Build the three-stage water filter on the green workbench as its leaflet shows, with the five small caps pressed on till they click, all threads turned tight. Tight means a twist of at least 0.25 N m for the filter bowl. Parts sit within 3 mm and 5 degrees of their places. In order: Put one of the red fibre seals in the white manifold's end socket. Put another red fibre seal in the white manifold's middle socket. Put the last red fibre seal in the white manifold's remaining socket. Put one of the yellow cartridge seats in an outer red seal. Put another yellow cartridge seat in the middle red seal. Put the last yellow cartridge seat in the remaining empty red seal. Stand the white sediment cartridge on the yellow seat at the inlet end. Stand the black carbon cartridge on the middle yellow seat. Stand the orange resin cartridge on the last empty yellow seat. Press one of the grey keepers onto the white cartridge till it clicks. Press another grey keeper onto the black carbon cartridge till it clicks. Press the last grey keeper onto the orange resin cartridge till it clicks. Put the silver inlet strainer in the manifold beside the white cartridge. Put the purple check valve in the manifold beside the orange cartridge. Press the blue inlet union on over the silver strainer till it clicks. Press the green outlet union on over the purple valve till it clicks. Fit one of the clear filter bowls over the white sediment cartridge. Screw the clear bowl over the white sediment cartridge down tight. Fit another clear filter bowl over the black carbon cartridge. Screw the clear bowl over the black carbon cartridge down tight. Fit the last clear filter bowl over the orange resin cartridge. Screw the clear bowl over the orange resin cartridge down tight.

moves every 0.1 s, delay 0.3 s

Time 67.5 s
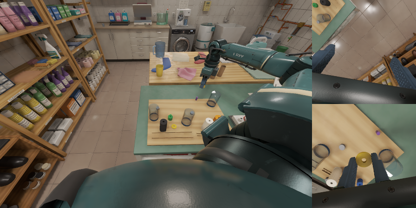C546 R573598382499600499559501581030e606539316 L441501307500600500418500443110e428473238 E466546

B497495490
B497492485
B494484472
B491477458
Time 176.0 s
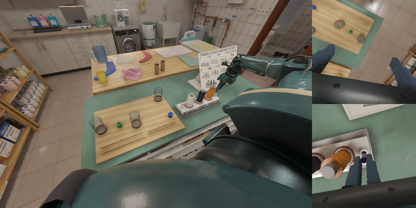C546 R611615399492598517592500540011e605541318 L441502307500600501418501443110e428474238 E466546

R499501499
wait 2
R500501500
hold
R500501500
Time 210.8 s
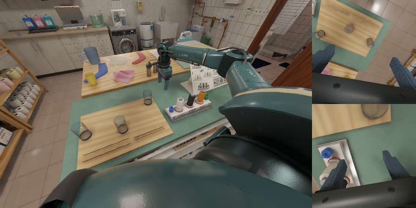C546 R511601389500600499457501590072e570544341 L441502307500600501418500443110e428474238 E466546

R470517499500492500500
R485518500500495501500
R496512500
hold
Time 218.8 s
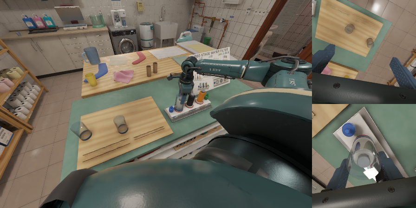C546 R541611368500600501518499598058e600544324 L441502307500600501418501443110e428474238 E466546

R499501503498548501500
R499501503498549501500
R499501503497549502500
R500501503498549502500
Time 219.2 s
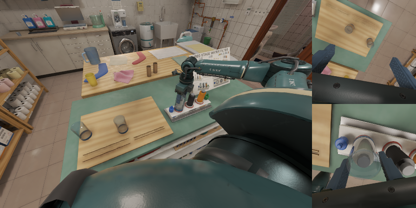C546 R541611368500600501572499569058e600544324 L441502307500600501418501443110e428474239 E466546

R500501504498549502500
R500501504498549502500
R500501504499549502500
R501501504499548502500
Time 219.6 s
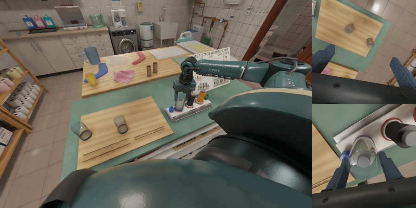C546 R541611367501600500600499504058e600545324 L441502307500600501418501443110e428474238 E466546

R501501504499548502500
R502500504500549501500
R502501503500549501500
R502501503500549500500
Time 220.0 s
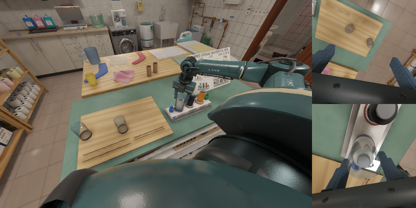C546 R541611367500600499579499438058e599545324 L441502307500600501418501443110e428474238 E466546

R503501503499549500500
R503501502499540500500
R503501502499521500500
hold
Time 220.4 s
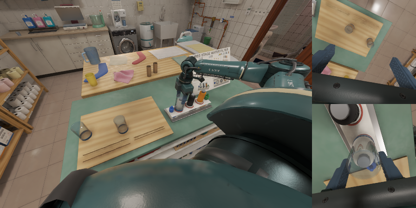C546 R540611368499600499518500402057e599545324 L441502307500600501418501443110e428474238 E466546

hold
R501500501
R500501500499500500510
R500501499499500500509
hold
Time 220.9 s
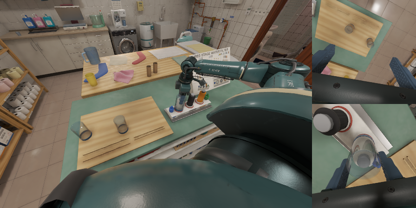C546 R540611368499600500491500400057e600545324 L441502307500600501418501443110e428474238 E466546

hold
R499499499500496500500
R499499500500477500500
R499500501501456501500
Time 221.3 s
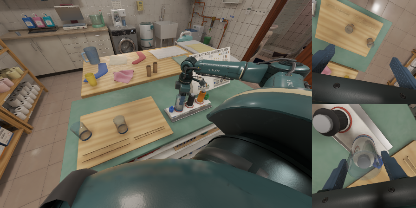C546 R540611367499600499490499400066e599546324 L441502307500600501418500443110e428474238 E466546

R500500501501447501500
R501500500501446500500
R500500500501445500500
R500500500501445500500
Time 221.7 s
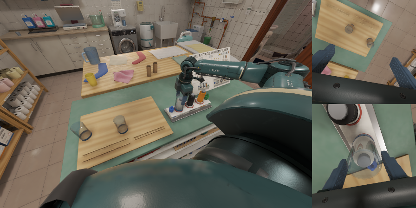C546 R540611367499600499533500406066e599546324 L441502307500600501418500443110e428474238 E466546

R500500500501445501500
R500500500501445501500
R500500500501445500500
R500500500501445500500
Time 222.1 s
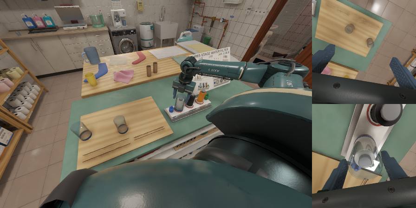C546 R540611367500600499591500459066e599546324 L441502307500600501418501443110e428474238 E466546

R500500500501445500500
R500500500501445501500e500496501
R500500500501445501500
R500500500501445501500
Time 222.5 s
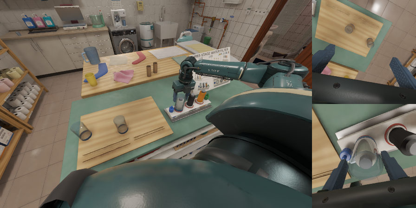C546 R540611368500600499588501547066e599546324 L441502307500600501418501443110e428474238 E466546

R500500500501445500500
R500500500501445500500
R500500500501445500500
R500500500501445501500
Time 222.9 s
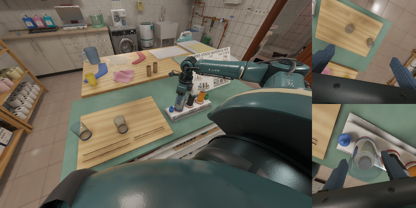C546 R540611367499600499526501597066e599545324 L441502307500600501418501443110e428474238 E466546

R500500500501445501500
R500500500501445500500
R500500500501445500500
R500500500501445500500
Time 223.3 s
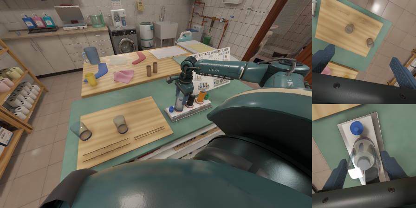C546 R540611368499600499456500590066e599545324 L441502307500600501418501443110e428474238 E466546

R500500500501445500500
R500500500501445500500
R500500500500445500500
R500500500500449500500
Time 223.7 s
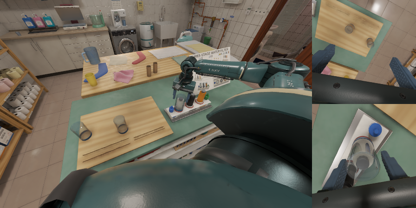C546 R540611368499600500404500529066e599546324 L441502307500600501418500443110e428474238 E466546

R500500500501468501500
R500500500501488500500
R500500500500498500500
R499500500500500500485
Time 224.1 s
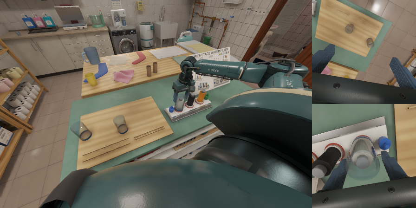C546 R540611367500600499410499456066e599546324 L441502307500600501418500443110e428474238 E466546

hold
hold
hold
R498500499499504501500
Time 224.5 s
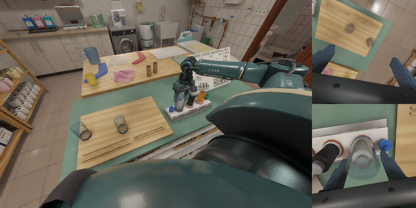C546 R540611368500600500412500452060e599546324 L441502307500600501418500443110e428474238 E466546

R498500499499523500493e499496502
R498500499499543500500
R498500499499553500500
R498500498498555501504
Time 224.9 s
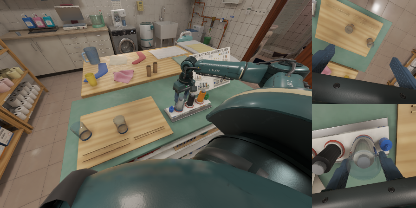C546 R540611368500600500407500464058e599545324 L441502307500600501418500443110e428474238 E466546

R498500498498556501500
R497499498498556500500
R497499499499556500500
R497499499499555500500
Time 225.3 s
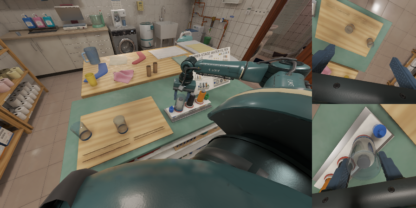C546 R541611368500600500405500532058e599545324 L441502307500600501418500443110e428474238 E466546

R497499499499555500500
R497499499499556500500
R496499499498556500500
R496499499498555501500
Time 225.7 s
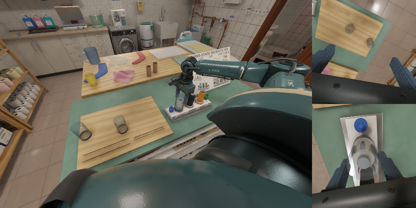C546 R541611368500600500458500591058e599545324 L441502307500600501418500443110e428474238 E466546

R496499500498555501500
R496499500498556501500
R496498500498556501500
R497498500498556501500
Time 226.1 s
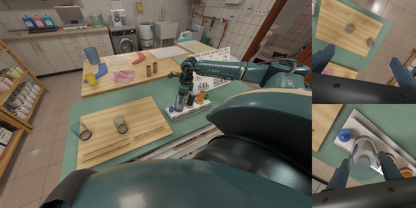C546 R541611367500600500537500593058e599546324 L441502307500600501418500443110e428474238 E466546

R497498500498556501500e499497502
R497498501499556501500
R497498501499555501500
R497498501499555501500
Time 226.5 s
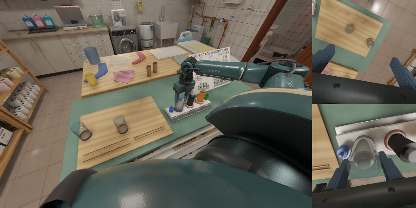C546 R541611367500600499596500526058e599545324 L441502307500600501418500443110e428474238 E466546

R497498501499556501500
R498498501499556500500
R498498501499556500500
R498498501499556500500
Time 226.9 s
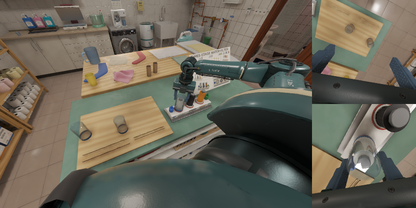C546 R540611367500600499590500457058e599545324 L441502307500600501418500443110e428474238 E466546

R498498500499556500500
R498498500498552500500
R498498500498533500500
R498498500499513500500
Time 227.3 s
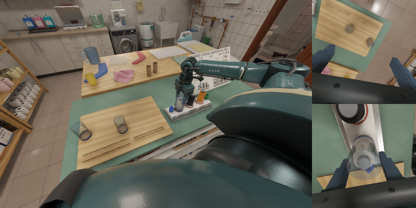C546 R540611367499600500531500405057e599546324 L441502307500600501418500443110e428474238 E466546

hold
hold
R499498500499500500510
R499498500499500500509
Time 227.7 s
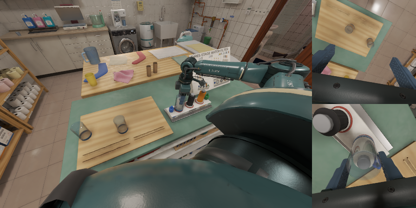C546 R540611368500600500491500400057e599546324 L441502307500600501418500443110e428474238 E466546

R499498499
hold
R500500500500496500500
R500500500500478500500
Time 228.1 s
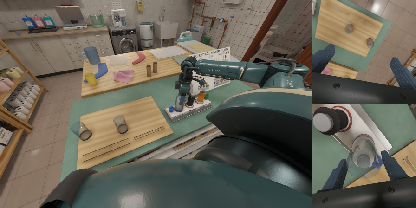C546 R540611368500600500491499400066e599546324 L441502307500600501418501443110e428474238 E466546

R500500500500457501500
R500500500501447501500
R501500500501445500500e501496500
R500500500501445500500
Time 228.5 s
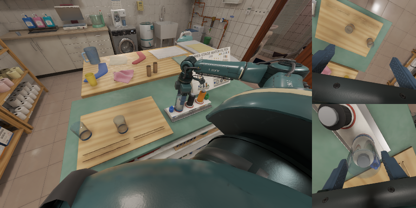C546 R540610367499600499524499403066e599546324 L441502307500600501418501443110e428474238 E466546

R500500501501445501500
R500501500501445501500
R500500500501445500500
R500500500501445500500
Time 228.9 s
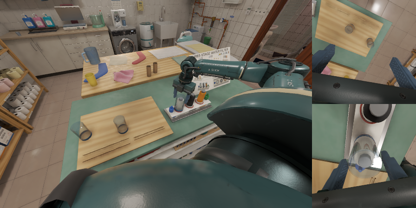C546 R540611368499600499581500442066e599545324 L441502307500600501418500443110e428474238 E466546

R500500500501445501500
R500500500501445501500
R500500500501445500500
R500500500501445500500
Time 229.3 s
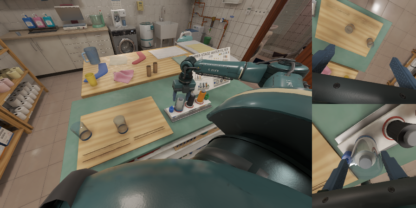C546 R540611368500600499598501520066e599546324 L441502307500600501418501443110e428474238 E466546

R500500500501446501500
R500500500501446501500
R500500500501445501500
R500500500501445500500
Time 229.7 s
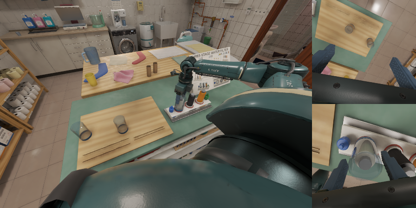C546 R540611368499600499544501590066e599546324 L441502307500600501418501443110e428474238 E466546

R500500500501445500500
R500500500501445500500e500496501
R500500500501445501500
R500499500501445501500
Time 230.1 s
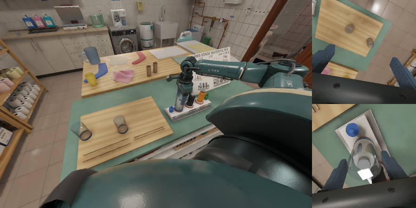C546 R540611368500600499475501597066e599546324 L441502307500600501418501443110e428474238 E466546

R500500499501445500500
R500500500501445500500
R500500500501445500500
R500500500501445500500
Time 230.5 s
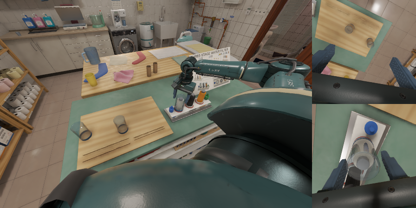C546 R540611367499600499408499539066e599545324 L441502307500600501418500443110e428474238 E466546

R500500500501449500500
R500500500500468500500
R500500500500488500500
hold
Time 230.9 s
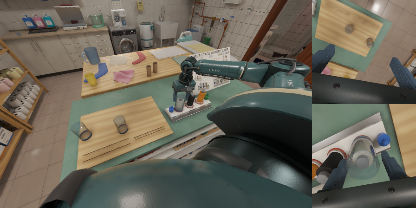C546 R540611367499600500405499469066e599545324 L441502307500600501418501443110e428474238 E466546

R500500500500500500485
hold
hold
hold
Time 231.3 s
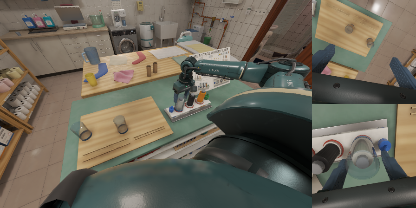C546 R540611367499600499413499451066e599545324 L441502307500600501418501443110e428474238 E466546

R498500499500504501500
R498500499499523500492
R498500499499543500500
R498500499499553500500
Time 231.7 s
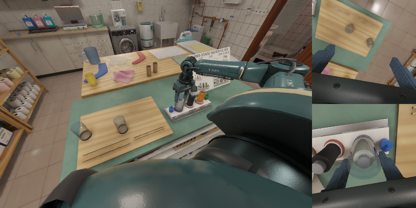C546 R540611368500600499412500452058e599545324 L441502307500600501418500443110e428474238 E466546

R498500499499555500500
R497500499499556500500
R497500499498556500500
R497500499498555500500
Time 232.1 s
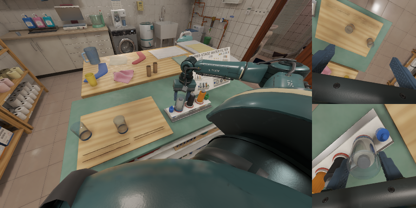C546 R540611368500600500402500522058e599546324 L441502307500600501418500443110e428474238 E466546

R497499499499555500500e499497502
R497499499499556500500
R497499499498556500500
R497499499498556500500
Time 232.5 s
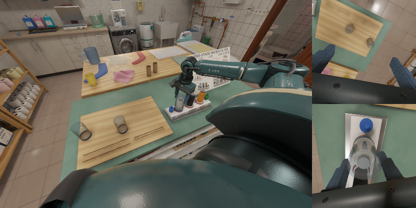C546 R540611368500600500449500586058e599545324 L441502307500600501418500443110e428474238 E466546

R496499500498556500500
R496499500498555501500
R496499500498555501500
R496499500498556501500
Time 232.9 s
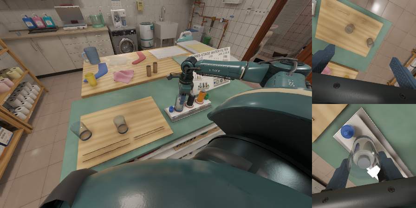C546 R541611368500600500528500596058e599545324 L441502307500600501418500443110e428474238 E466546

R497499500498556501500
R497499500498556502500
R497499500498556502500
R497499501498555502500
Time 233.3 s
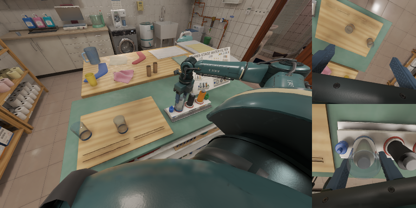C546 R541611367501600500584499554058e599545324 L441502307500600501418500443110e428474238 E466546

R497499501498555502500
R497499501499556501500
R497499501499556501500e500496501
R498499501499556501500
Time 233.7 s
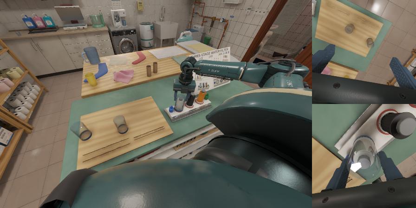C546 R540611367501600499597499477058e599546324 L441502307500600501418500443110e428474238 E466546

R498498501499556501500
R498498500499556500500
R498498500499552500500
R498498500499533500504
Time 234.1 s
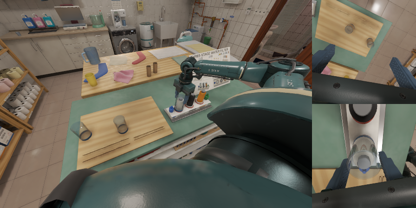C546 R540611367500600499550499413058e599545324 L441502307500600501418500443110e428474238 E466546

R498498500499513501500
hold
hold
hold
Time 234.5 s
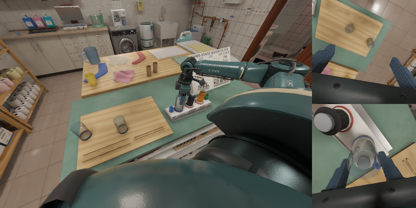C546 R540611367500600500492500400058e599546324 L441502307500600501418500443110e428474238 E466546

hold
R498498500499500500510
R498498500499500500509
hold
hold
